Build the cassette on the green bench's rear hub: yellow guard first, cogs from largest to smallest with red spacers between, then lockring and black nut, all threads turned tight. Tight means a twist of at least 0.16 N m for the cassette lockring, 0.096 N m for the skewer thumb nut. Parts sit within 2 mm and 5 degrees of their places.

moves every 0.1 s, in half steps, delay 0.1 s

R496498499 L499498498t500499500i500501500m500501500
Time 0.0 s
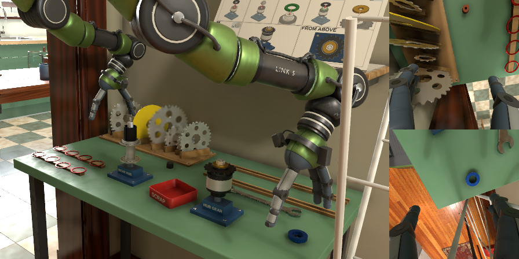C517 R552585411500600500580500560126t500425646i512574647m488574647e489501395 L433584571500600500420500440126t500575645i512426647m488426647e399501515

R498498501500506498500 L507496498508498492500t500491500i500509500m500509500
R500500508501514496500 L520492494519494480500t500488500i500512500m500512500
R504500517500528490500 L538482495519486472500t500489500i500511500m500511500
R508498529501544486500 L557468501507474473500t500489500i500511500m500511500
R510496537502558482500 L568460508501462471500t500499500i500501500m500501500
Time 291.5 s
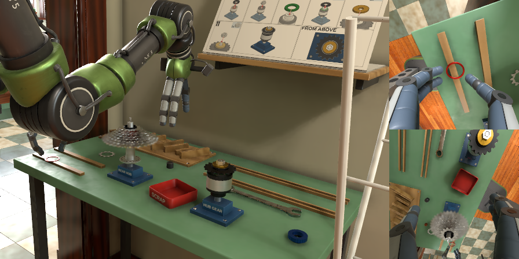C517 R492559480500600500473500404126t500425646i512574647m488574647e447536395 L398600519500600500585500552041t500530646i512471646m488471647e353544429

L500522498
L499518498
L499512498
hold
hold
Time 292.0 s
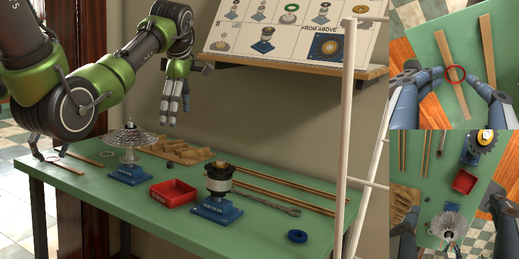C517 R492559480500600500473500404126t500425646i512574647m488574647e447536395 L398605519500600500585500552041t500530646i512471646m488471647e353544429

Lt500495500i500504500m500504500
Li500505500m500505500
Lt500495500m500505500
Lt500495500i500505500m500505500
Lt500495500i500505500m500505500
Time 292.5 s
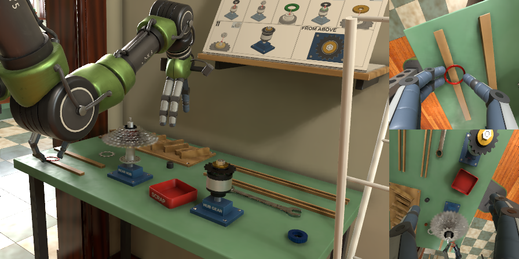C517 R492559480500600500473500404126t500425646i512574647m488574647e447536395 L398605519500600500585500552032t500524646i512476646m488476646e353544429

Lt500495500m500505500
Lt500499500i500500501m500501500
Lt500495498i500502499m500502499
Lt500492497i500505498m500504498
hold
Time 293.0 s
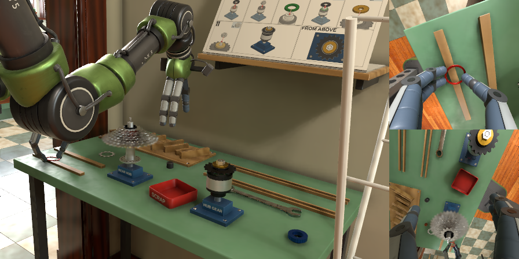C517 R492559480500600500473500404126t500425646i512574647m488574647e447536395 L398605519500600500585500552027t500522646i512478647m488478647e353544429

Li500506499m500505499
Li500505499
L499498498
L499488498
L500476498
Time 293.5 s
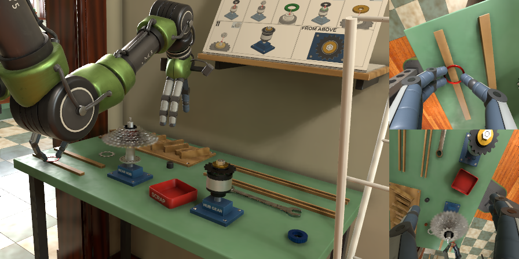C517 R492559480500600500473500404126t500425646i512574647m488574647e447536395 L398604519500600500585500552024t500520645i512479646m488479646e353544429

L509460496500502498500
L523446489500506498500
L548436481502516499500
L571430472502522499500
L588428466502526499500
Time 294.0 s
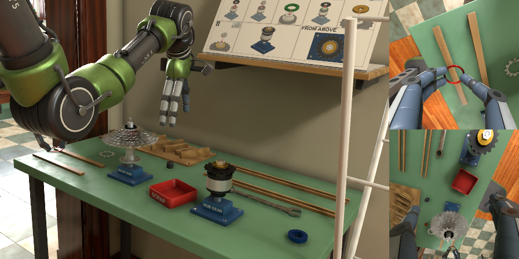C517 R492559480500600500473500404126t500425646i512574647m488574647e447536395 L402596518500600500587500549024t500520645i512479646m488479646e352544429

L595426463502528499500
L598424462503528497500
L596424461503526497500
L596424461503524497500
L596424461501522496500
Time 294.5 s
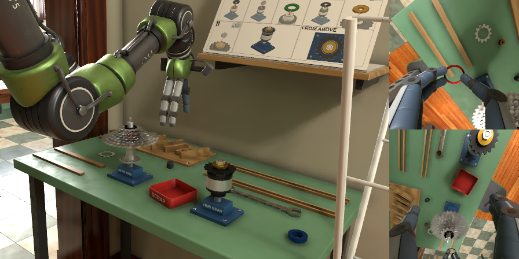C517 R492559481500600500473500404126t500425646i512574647m488574647e447536395 L422580511501600503595498531024t500520645i512479646m488479646e352545438

L598424462501520496500
L598424462501518496500
L600432460500518498500
L600442460498516501500
L593464463495514505500
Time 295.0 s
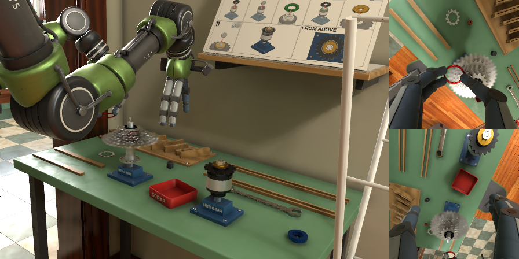C517 R492559480500600500473500404126t500425646i512574647m488574647e447536395 L443564503504600504599496516024t500520645i512479646m488479646e362546449

L580486468494510507500
L555516478495508505500
L530534487
L510540494
L501532496
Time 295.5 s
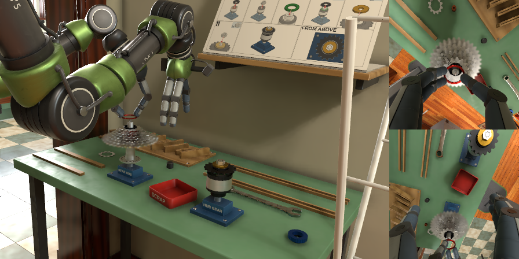C517 R492559480500600500473500404126t500425646i512574647m488574647e447536395 L459564497500600500600500508024t500520645i512479646m488479646e374545456

L499518498
L499508498500500500500
hold
hold
hold
L500500500
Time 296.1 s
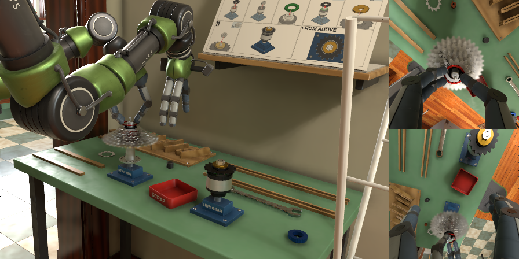C517 R492559480500600500473500404126t500425646i512574647m488574647e447536395 L459567497500600500600500508024t500520645i512479646m488479646e373545455

L502504500
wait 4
L500500498
hold
L500502498
L499504498
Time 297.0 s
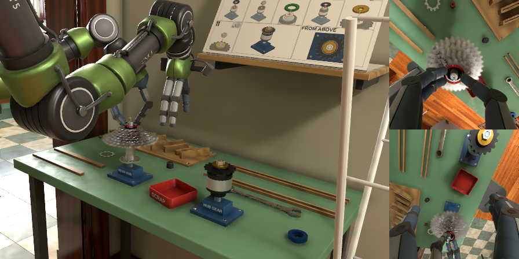C517 R492559480500600500473500404126t500425646i512574647m488574647e447536395 L460568497500600500600500508024t500520645i512479646m488479646e373545455

L499506498
L499506498
hold
hold
hold
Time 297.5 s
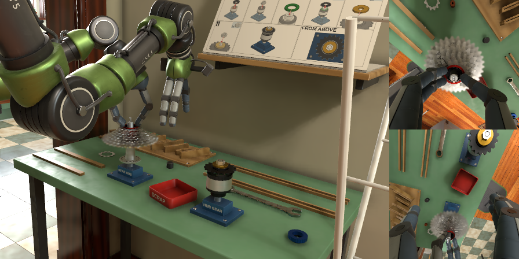C517 R492559480500600500473500404126t500425646i512574647m488574647e447536395 L460570497500600500600500508024t500520645i512479646m488479646e373545455

hold
Lt500497499i500502499m500502499
Lt500503500i500498500m500498500
Lt500507500i500495500m500495500
Lt500508500i500494500m500494500
hold
Li500498500
hold
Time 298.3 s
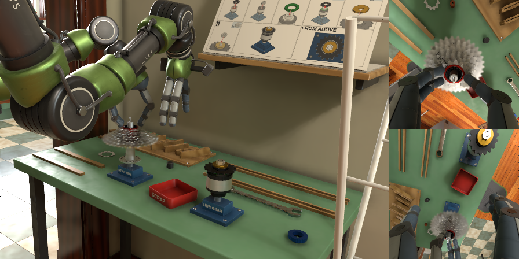C517 R492559480500600500473500404126t500425646i512574647m488574647e447536395 L460570497500600500600500508038t500528645i512473646m488473646e373545455

hold
L499486498
L496474501t500504500i500495500m500495500
L485464521500494498500
L470470546503490497500
L456500572503486495500
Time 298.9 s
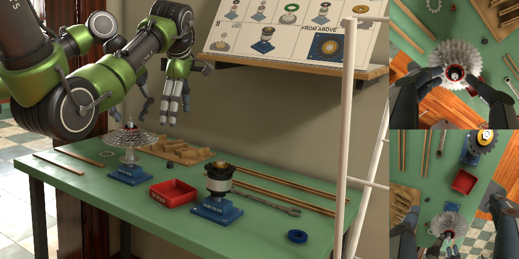C517 R492559480500600500473500404126t500425646i512574647m488574647e447536395 L459566499501600500600499510045t500532645i512469646m488469646e373545455

L449538584503484497500
L444568589500482498500
L446582590500482500500
L446586588500482502500
L448588586500482502500
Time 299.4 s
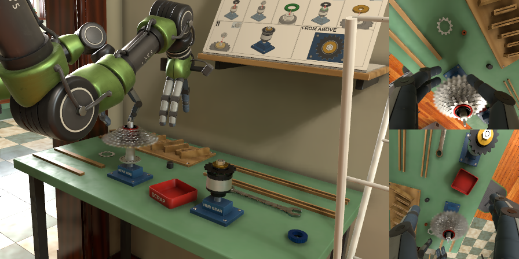C517 R492559480500600500473500404126t500425646i512574647m488574647e447536395 L448576518503600501598497522047t500532645i512468646m488468646e369545456

L449586582500482502500
L452580579500482502500
L457568568500484502500
L464556557501488502500
L474540539501492502500
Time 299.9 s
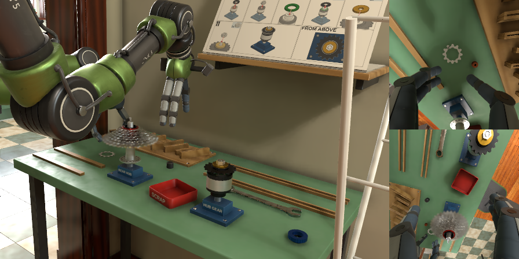C517 R492559480500600500473500404126t500425646i512574647m488574647e447536395 L438592534501600500594499533047t500532645i512468646m488468646e369545459

L484526525
L491512512500498500500
L497504503500498500500
hold
hold
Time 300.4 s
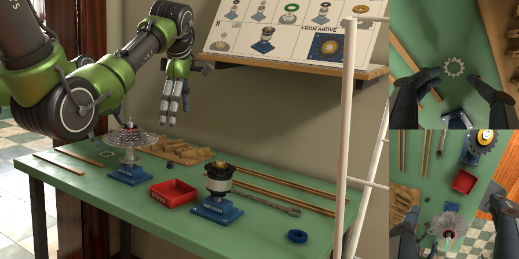C517 R492559480500600500473500404126t500425646i512574647m488574647e447536395 L435598540500600499593500537047t500532645i512468646m488468646e370544462

hold
L499504498500508500500
L498510500502516500500
L496518499502526500500
L496524501502532500500
L496528499500530500500
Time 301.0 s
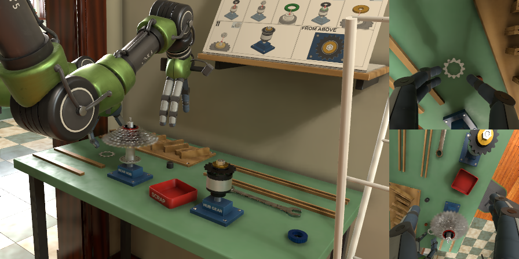C517 R492559480500600500473500404126t500425646i512574647m488574647e447536395 L435600540500600500595500530047t500532645i512468646m488468646e370544463

L498526500500522500500
L499522498
L499516498
L499510498
hold
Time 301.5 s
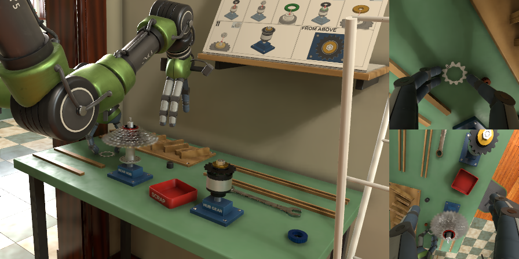C517 R492559481500600500473500404126t500425646i512574647m488574647e447536395 L434606540500600500599500515047t500532645i512468646m488468646e371544464

hold
Lt500497500i500504500m500504500
Lt500496500i500505500m500505500
hold
Lt500496500i500505500m500505500
Lt500496500i500505500m500505500
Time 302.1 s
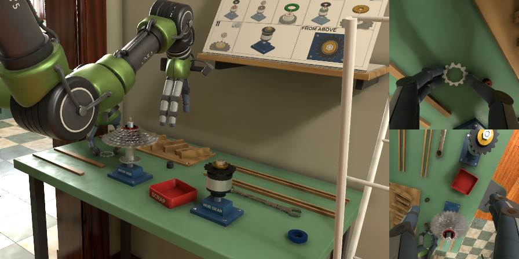C517 R492559481500600500473500404126t500425646i512574647m488574647e447536395 L434607540500600500599500516040t500529645i512472646m488472646e371544464

Lt500496500
Lt500496500i500505500m500504500
Lt500499500i500502500m500501500
Lt500495499i500504499m500504499
Lt500492498i500506498m500506498
Li500507498
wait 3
L500498498
L500490498
L500480498
L500468498
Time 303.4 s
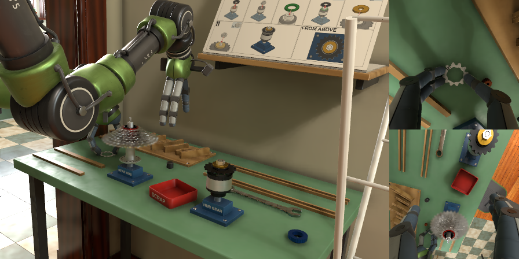C517 R492559480500600500473500404126t500425646i512574647m488574647e447536395 L434606540500600500599500516034t500527645i512475647m488476647e371544464

L501462494
L510454486500502500500
L520448476502502500500
L536434461
L549420448504502499500
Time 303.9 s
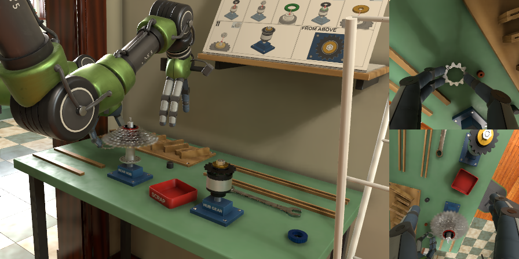C517 R492559481500600500473500404126t500425646i512574647m488574647e447536395 L435599539500600500599500515034t500527645i512475647m488476647e370544464

L558408438
L559404434504502499500
L561402434503502497500
L561402432503500497500
L558406430501500496500
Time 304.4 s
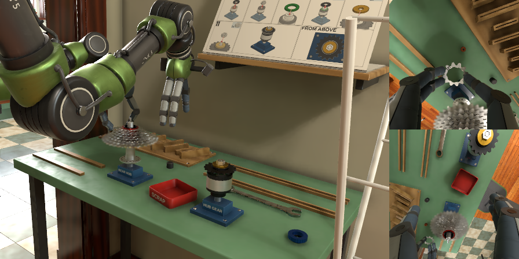C517 R492559480500600500473500404126t500425646i512574647m488574647e447536395 L448579527500600504599499514034t500527645i512475647m488476647e372544461

L556410423501498496500
L544422412499498498500
L532438399496498501500
L516466399493498502500
L503492410493500504500
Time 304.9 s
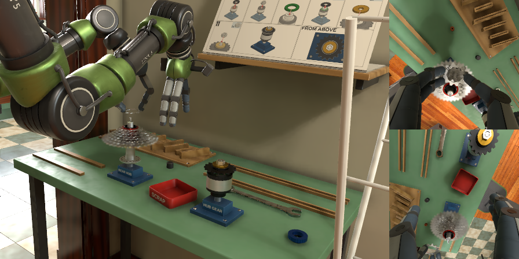C517 R492559480500600500473500404126t500425646i512574647m488574647e447536395 L459561510502600504599497515034t500527645i512475647m488476647e377544459

L496520437
L496538464495500503500
L497542485
L499534496
hold
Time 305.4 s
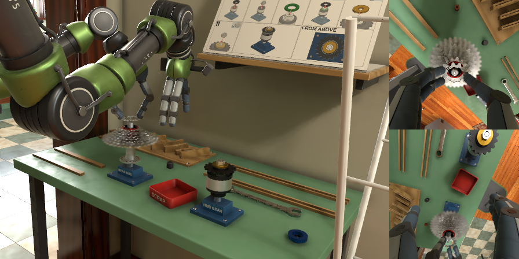C517 R492559480500600500473500404126t500425646i512574647m488574647e447536395 L460565497500600500599500515034t500527645i512475647m488476647e374545455

L499508498
hold
hold
hold
hold
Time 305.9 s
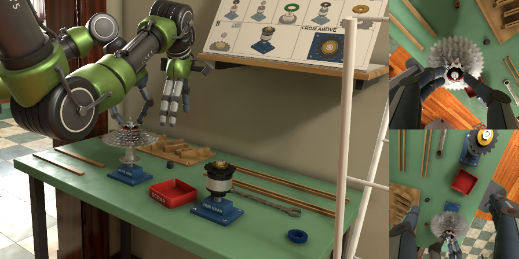C517 R492559480500600500473500404126t500425646i512574647m488574647e447536395 L460568497500600500599500515034t500527645i512475647m488476647e373545455

L498502500500498498500
L498506501
L498508501
L498506500500498500500
L500506498
L500504498
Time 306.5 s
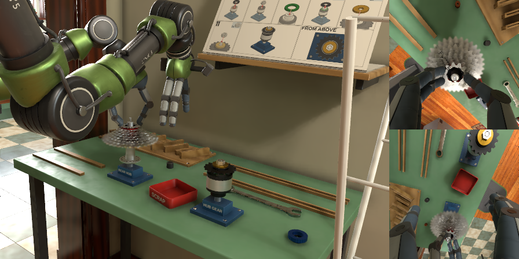C517 R492559480500600500473500404126t500425646i512574647m488574647e447536395 L459569497500600500599500517034t500527645i512475647m488476647e372545454

L499502498
hold
hold
hold
hold
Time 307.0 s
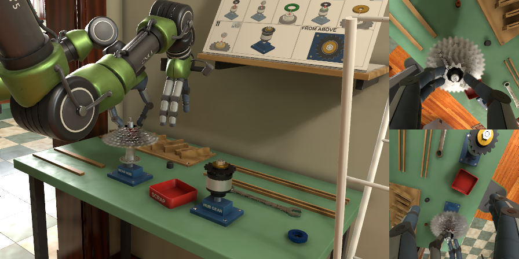C517 R492559480500600500473500404126t500425646i512574647m488574647e447536395 L459570497500600500599500517034t500527645i512475647m488476647e372545454

Li500506498
Lt500495499i500503499m500503499
Lt500502500i500496500m500496500
Lt500507500i500492500m500492500
Lt500509500i500491500m500491500
Lt500506500i500494500m500494500
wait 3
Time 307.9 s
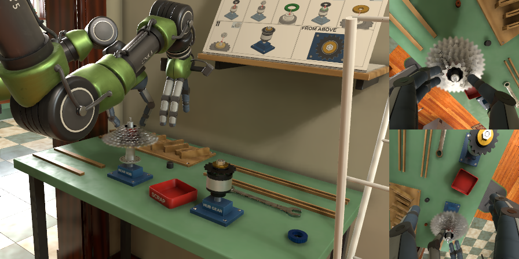C517 R492559480500600500473500404126t500425646i512574647m488574647e447536395 L459570497500600500599500517050t500534645i512467647m488467646e372545454

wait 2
L499490498
L499480498
L499468498
L499460498
L500464498
L499472498
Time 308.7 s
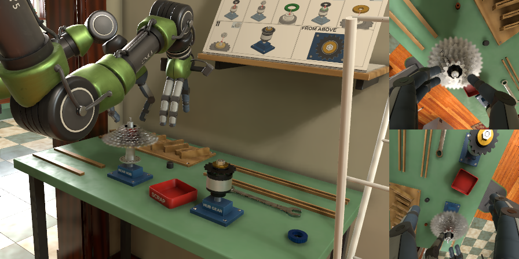C517 R492559480500600500473500404126t500425646i512574647m488574647e447536395 L459566497500600500599500517050t500534645i512467647m488467646e373545455

hold
hold
hold
hold
R509498490500500498500t500508500i500492500m500492500 L490494500502502499500
R519498480503498497500t500512500i500488500m500488500 L476490498
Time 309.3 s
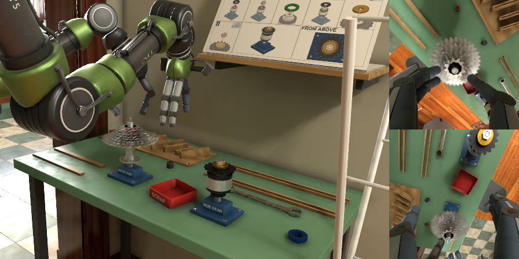C517 R492559480500600500473500404126t500425646i512574647m488574647e447536395 L459562497500600500599500517050t500534645i512467647m488467646e375545456

R542498463504496493500t500511500i500489500m500489500 L451482499503506497500
R561500445506494491500t500510499i500490499m500490499 L429476497505510495500
R578502430507494487500t500511500i500489500m500489500 L406474498505512495500
R591502421506492485500t500511500i500489500m500489500 L392474497505512497500
R596506418504492484500t500512500i500488500m500488500 L384482497504510499500
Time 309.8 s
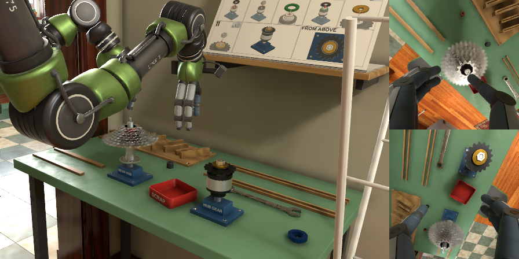C517 R502559473505600503476504403097t500442646i512556647m488556647e448538389 L449558497503600503599497512050t500534645i512467647m488467646e367546452

R596512418503492486500t500511500i500489500m500489500 L383494499501510502500
R595522420500494490500t500511500i500489500m500489500 L387506500499508504500
R593534421500494492500t500502500i500499500m500499500 L397512500497504505500
R590546423497494495500t500506499i500495499m500495499 L414516500494502507500
R588558426495492497500t500503500i500497500m500497500 L431514498
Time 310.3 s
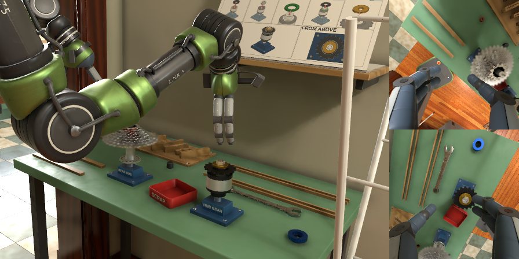C517 R523562456513599506482508402067t500457646i512542647m488542647e452539382 L424557497503600503600497505050t500534645i512467647m488467646e353546441

R585566430494492501500t500505500i500495500m500495500 L451512499497500505500
R582572433495492503500t500505500i500496500m500496500 L467508498
R577576436495492505500t500514498i500490499m500490499 L482504500
R575580438496492507500t500504500i500497500m500497500
R572578439495492511500t500497500i500501500m500501500
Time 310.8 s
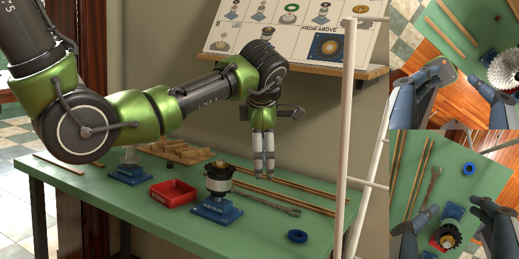C517 R542577441512599503488504401053t500466645i512535646m488535646e459538378 L414560497500600501600500505050t500534645i512467647m488467646e351545435

R567574442497492514500
R559562452497494514500
R546550462499496512500
R533534473498496508500
R519520480499498506500
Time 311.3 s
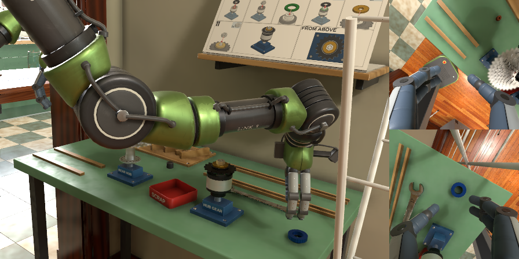C517 R556593430502600501493501400056t500463645i512536646m488536646e473531379 L414560497500600501600500505050t500534645i512467647m488467646e351545435

R509510490
hold
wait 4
R498498501 L498500500
L496500499
hold
